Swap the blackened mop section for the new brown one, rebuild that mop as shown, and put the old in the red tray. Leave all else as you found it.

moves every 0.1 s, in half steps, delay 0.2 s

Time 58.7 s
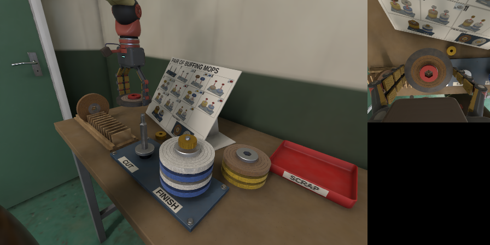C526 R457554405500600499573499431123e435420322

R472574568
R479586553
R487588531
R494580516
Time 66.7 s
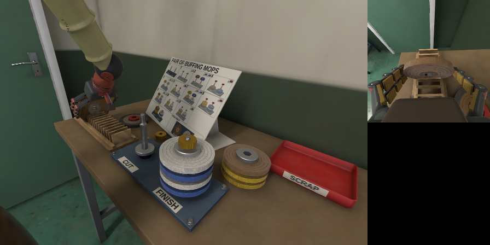C526 R410570418448570548568500573123e429446313

hold
R501486498
R501466498
R501442498
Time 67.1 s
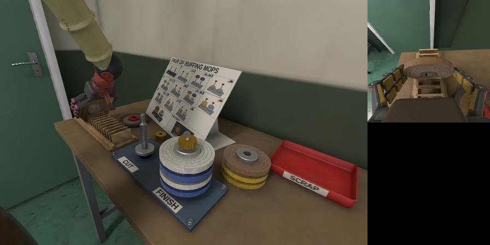C526 R410570418448570548568500573123e429446313

R501428496
R509424489494500492500
R524424478480502478500
R545436459466504466500
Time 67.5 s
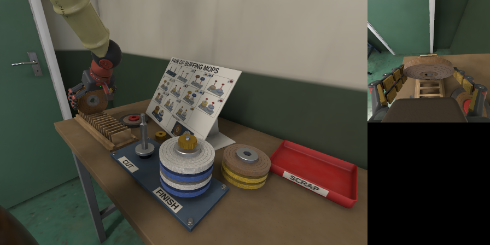C526 R410559418448571548568500573123e429440310

R568452440459504458500
R584472424456504456500
R593478419455506454500
R595480418455506454500
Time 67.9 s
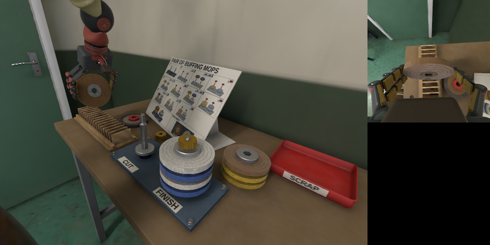C526 R420548409467589532570500571123e426424305

R596480419455506454500
R595480417453506456500
R595480417453506456500
R593478419455506457500
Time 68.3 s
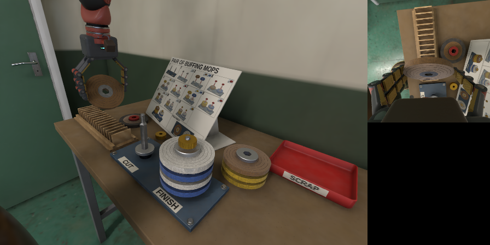C526 R438545393496600504573500569123e425416304

R593478419455506457500
R592476418453506456500
R593476416452506458500
R585486423455504460500
